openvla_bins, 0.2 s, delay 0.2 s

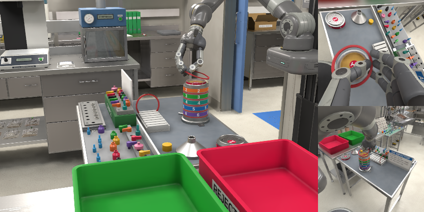R 117 -156 1523, -25 93 -27, -97 -24 9, 1, tips 0 -11 175, 30 6 176, 0 13 179, -30 2 176. Base. Camera 539, -1 -95 -30

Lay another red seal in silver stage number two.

128 128 128 128 128 128 0 128 128 128 128 128 128 128 128 128 128 128 128 128 128 128
